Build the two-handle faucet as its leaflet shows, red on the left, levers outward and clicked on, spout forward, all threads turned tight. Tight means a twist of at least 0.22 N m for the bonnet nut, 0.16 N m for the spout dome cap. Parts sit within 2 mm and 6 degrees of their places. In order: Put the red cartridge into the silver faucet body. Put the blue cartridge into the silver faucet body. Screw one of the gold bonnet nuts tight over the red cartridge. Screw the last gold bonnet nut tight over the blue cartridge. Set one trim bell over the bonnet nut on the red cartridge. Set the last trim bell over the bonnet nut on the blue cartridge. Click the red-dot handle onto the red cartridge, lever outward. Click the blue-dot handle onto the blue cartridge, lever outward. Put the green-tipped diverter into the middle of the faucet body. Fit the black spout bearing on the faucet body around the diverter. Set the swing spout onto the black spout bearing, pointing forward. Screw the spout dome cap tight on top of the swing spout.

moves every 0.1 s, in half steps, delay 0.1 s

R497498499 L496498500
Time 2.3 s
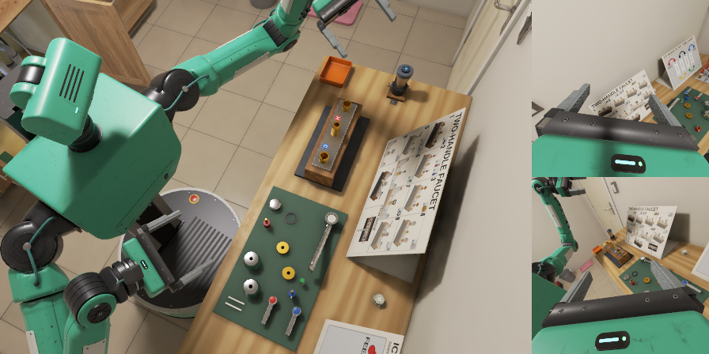C564 R450691310572536560556522420110e381738221 L545658406554534423417538458110e495723483

B497497502
B488489509
B477479517
B469471524
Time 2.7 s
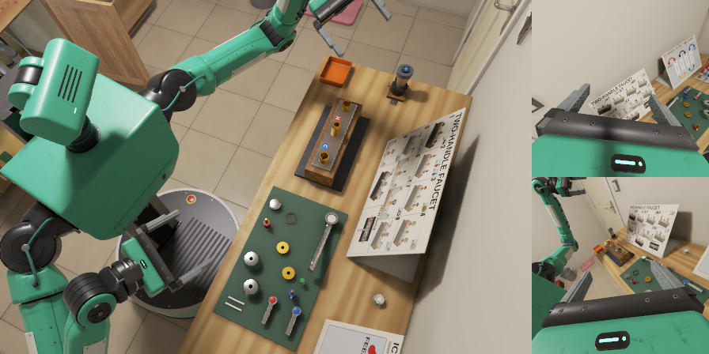C564 R448691311570536561557522421110e380738220 L542659408555534424418537457110e491723484

B462464529
B459461532
L501500497 B460462531
B465466528
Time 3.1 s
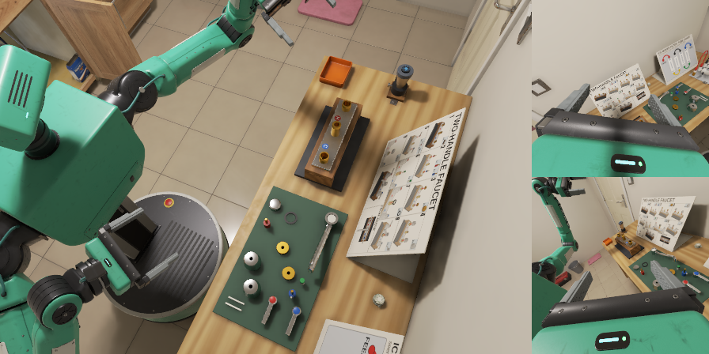C564 R429691313565536567564522427110e371738217 L512657418562534429422538450110e460722489

B471473523
R502500499 B480482515
B491492507
hold
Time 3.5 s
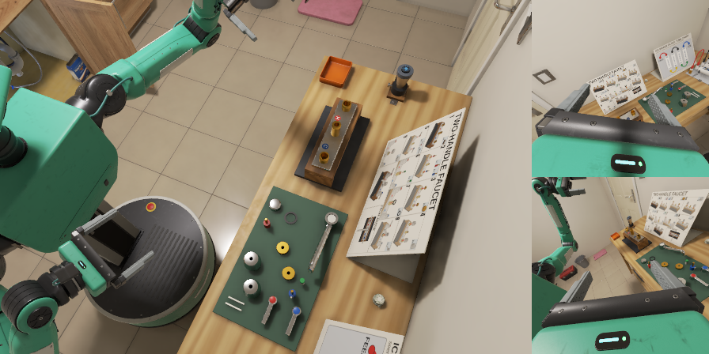C564 R417691313561535571569522431110e365738214 L495657423566534433426538445110e434723492

hold
hold
hold
hold
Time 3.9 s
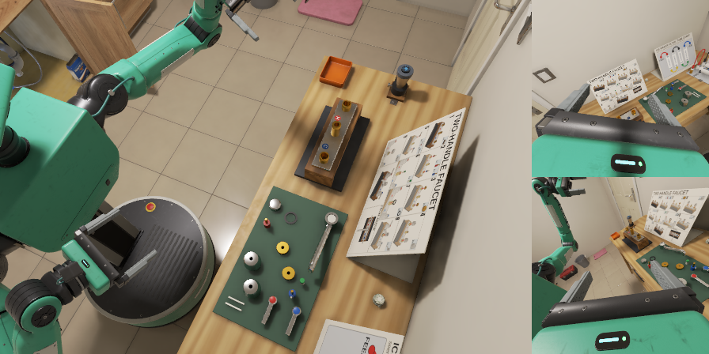C564 R418691314560536571569522431110e365738214 L496658424566534433425538445110e433723492

hold
hold
hold
hold
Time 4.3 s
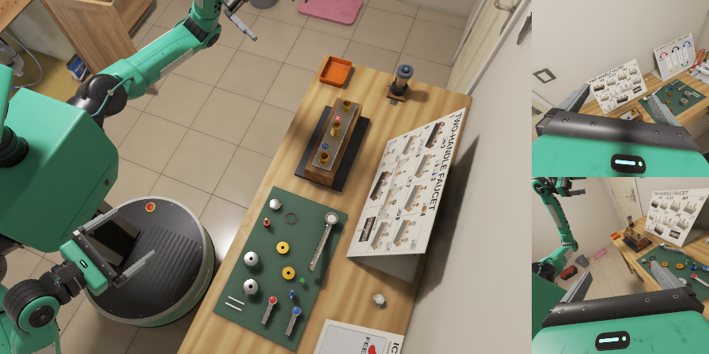C564 R418691314561536571569522431110e364738214 L496658424566534433425538445110e433723492

hold
L496498497
L500504491499500503500
L503510485498500505500e508502493
L505514477498500508500e510502493
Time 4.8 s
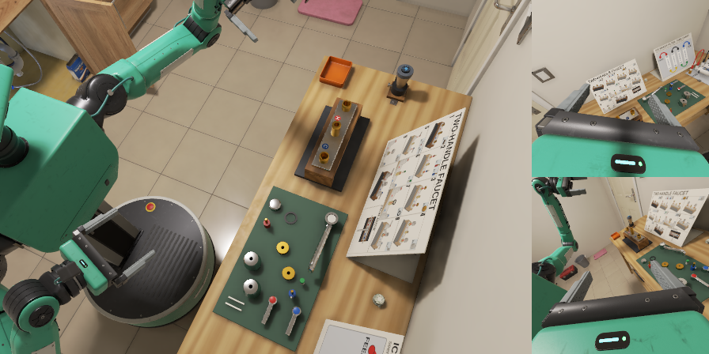C564 R418691314561536571569522431110e365738214 L496659423566535433425536445110e433723492

L508518468495500512500e511502492
L509524461495498516500e517502486
L511530453494498519500e519504485
L511536444494498519500e522504481
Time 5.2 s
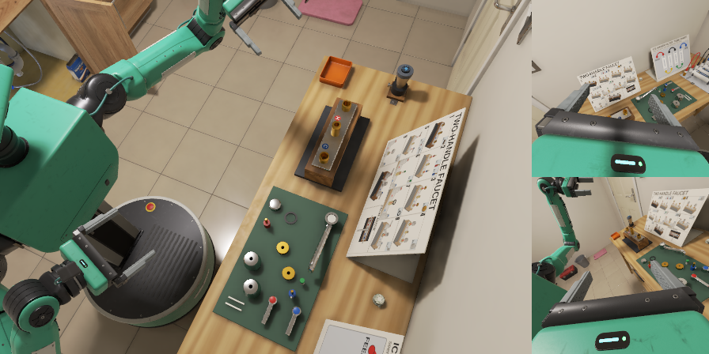C564 R418691314561536571569522431110e365738214 L498664416563539433422526443110e436723490

L510540438495498521500e526504477
L507542430495498525500
L505546422496498527500
L502550415496496527500e535498468
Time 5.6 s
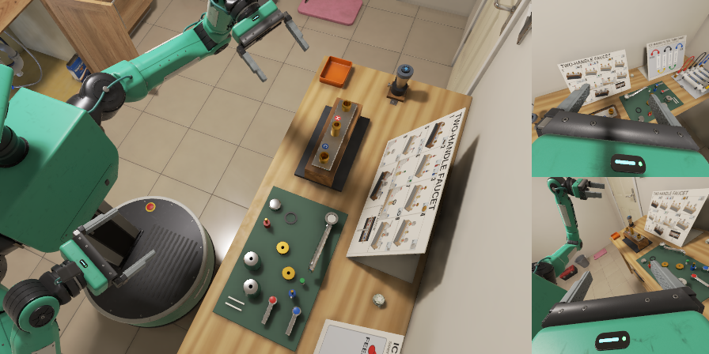C564 R418691314561536571569522431110e365738214 L501674401556548432420510441110e442723485

L497552411498496526500e533494468
L492554409501494527500e535490468
L486556407501494527500e536486462
L480558408503492526500e535484463
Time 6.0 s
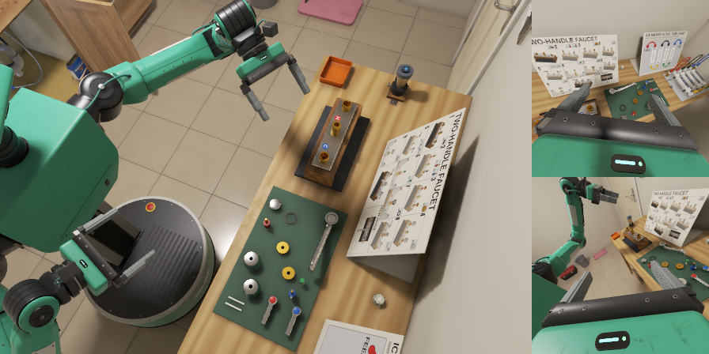C564 R418691314561536571569522431110e365738214 L500686382548559435422493437110e449721478

L476560410506490524500e535478463
L474560414508490523500e536474458
L470560419509488520500e534474459
L467562427510488519500e531470460
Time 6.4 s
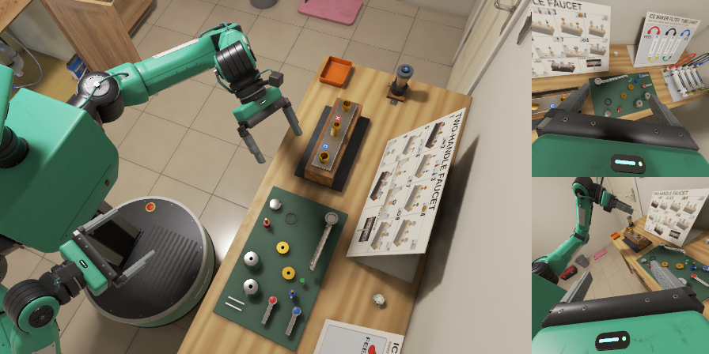C564 R418691314561536571569522431110e365738214 L495700362540570441430483431110e457717469

L466562437511486517500e527464462
L466560446512484514500e525458462
L469560455513484511500e522462465
L472560465514484508500e520460466
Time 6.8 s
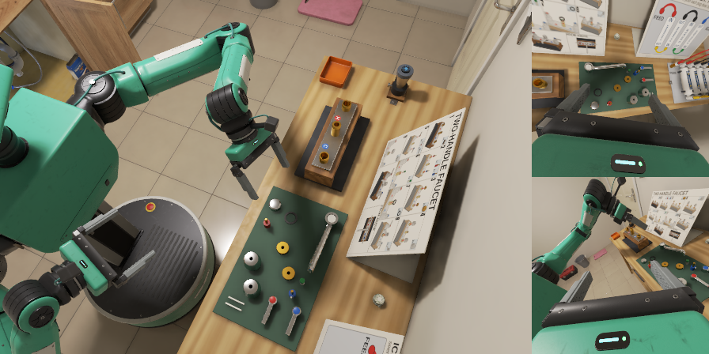C564 R418691314561536571569522431110e364738214 L489715349538580453441482421110e463709460

L475556475513482507500e516458466
L477550483512482505500e513456473
L481548490512482501500e511460474
L485544497512484501500e509462470
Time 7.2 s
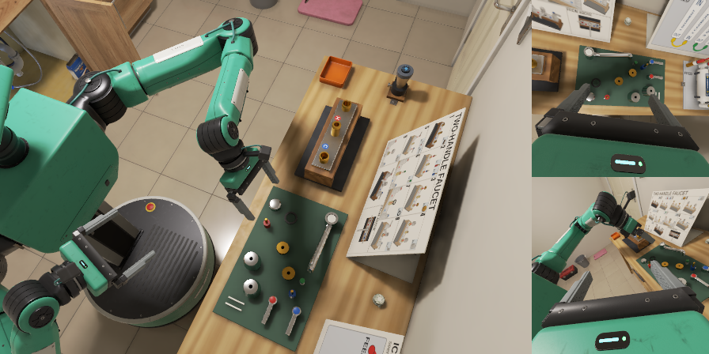C564 R418691314561536571569522431110e365738214 L484728344540585467453488412110e466699454

L490538503511484499500e506464478
L492534507509486500500e504468482
L493528508508488498500e503472480
L494522510508488498500e503476485
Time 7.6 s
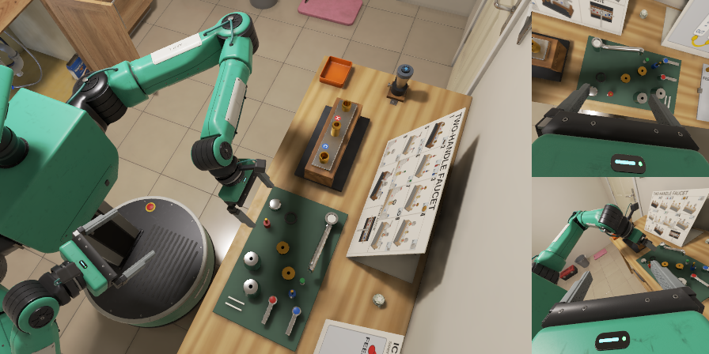C564 R418691314561536571569522431110e364738214 L482736345544587478464495407110e467691449

L496518509505490497500e501478486
L498512508504492498500e501486493
L498508505e501492493
L497502504502498499500
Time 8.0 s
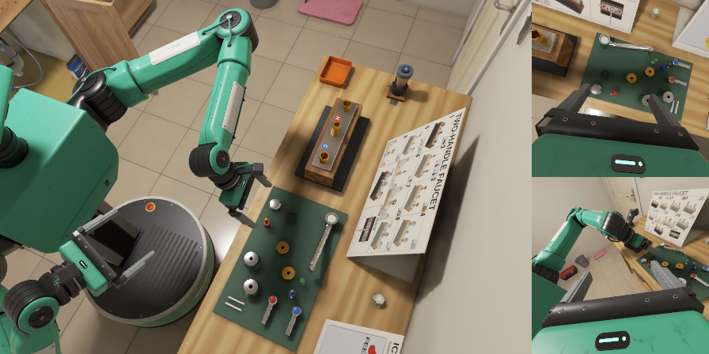C564 R418691314561536571569522431110e365738214 L482740346547587485470499405110e467686446

L499498503
L498498501
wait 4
L496498502
hold
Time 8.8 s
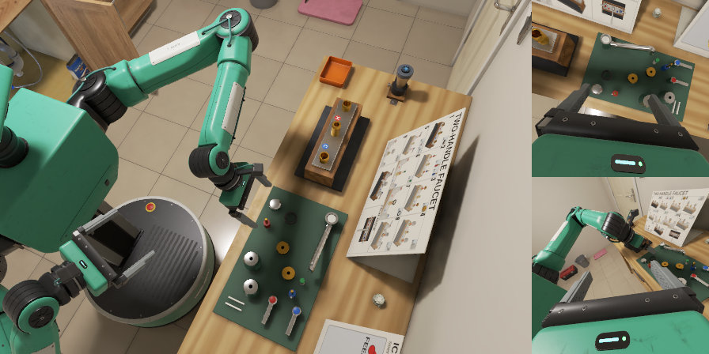C564 R418691314561536571569522431110e364738214 L482740347547587486471500404110e467686446

hold
L498512501500500500460
L498530501500498500460
L498550501500498500460
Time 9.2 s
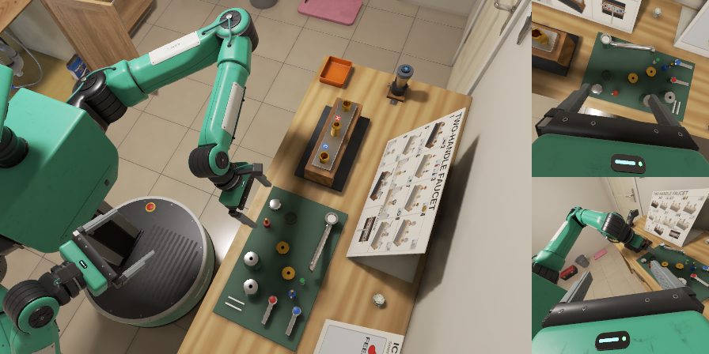C564 R418691314561536571569522431110e364738214 L481742347547587486471500404104e468686446

L500564500500500500460
L501568502500500500470e506530490
L501564502500498500500
L498548501
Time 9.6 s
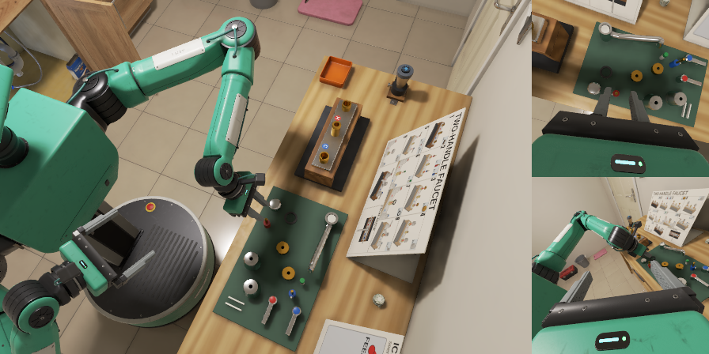C564 R418691314561536571569522431110e364738214 L482755347547587486472500404034e469693445

L498532501
L498516501
hold
hold
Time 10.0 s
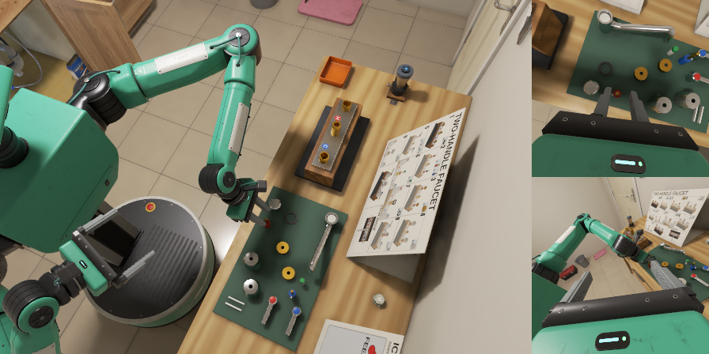C564 R418691314561536571569522431110e365738214 L482763347547587487472500404034e470697444

L499512503
L503526505
L503534505
L499534503
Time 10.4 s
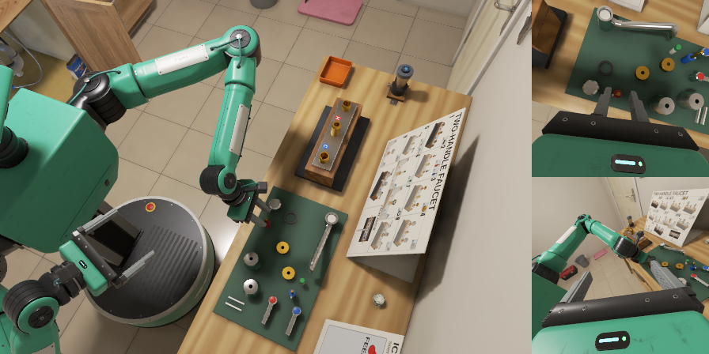C564 R418691314561536571569522431110e365738214 L482766347547587487472500404034e470699444

L497532499
L497524499500500500500e502510492
L498514501e502504495
Le501500497
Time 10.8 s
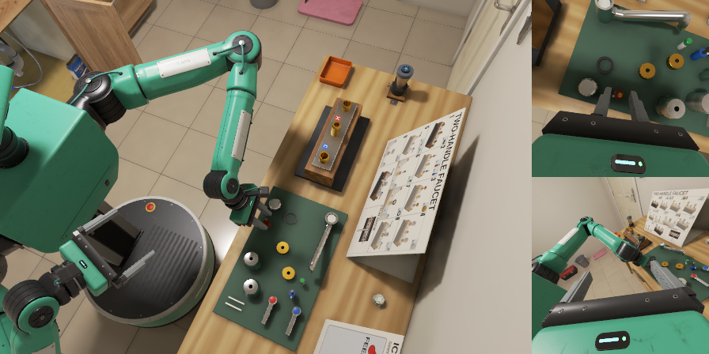C564 R418691314561536571569522431110e365738214 L482773348547587487472500404034e470702443

hold
L496498502500500500466
L498498501
hold
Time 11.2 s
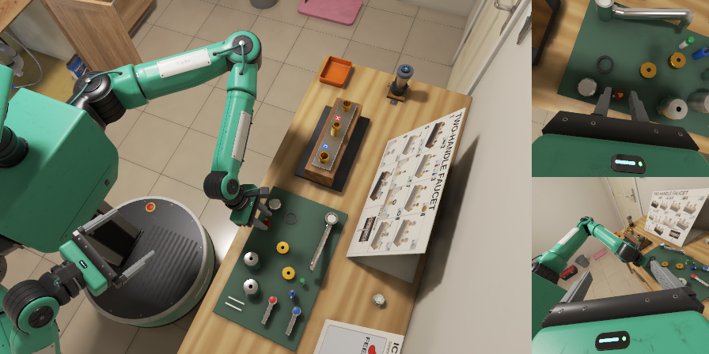C564 R418691314561536571569522431110e364738214 L482774348547587487472500404027e470702443

hold
hold
hold
L498480501
L499458503
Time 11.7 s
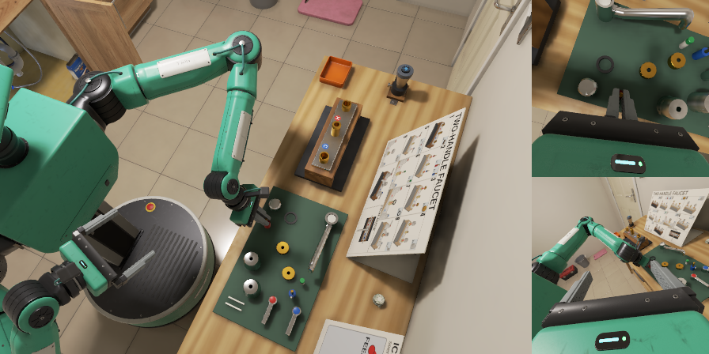C564 R418691314561536571569522431110e364738214 L483774348547587487472500404006e470702443

L504436512500502500500
L513422525500504500500
L527422549500506500500e471462564
L540434569500510500500e459470579
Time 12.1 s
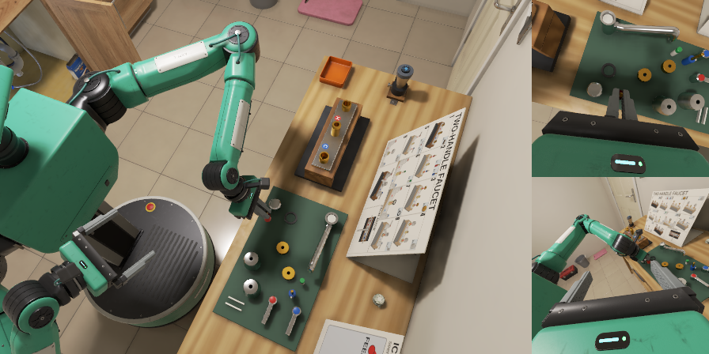C564 R418691314561536571569522431110e364738214 L484761350547587486471500404006e468697449

L549452582500514500500
L554466587500514500500
L555472589502514499500
L553472589502514499500
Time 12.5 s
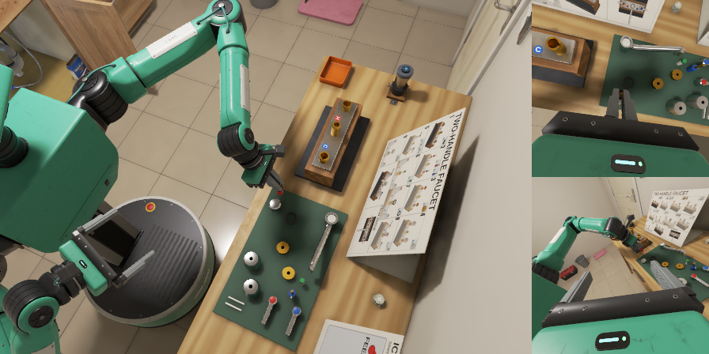C564 R418691314561536571569522431110e364738214 L495750367545588482462500407006e457693469

L553472589502512499500e445504566
L553472589500512500500e451504552
L553472589500514500500e454508545
L553472589502514499500
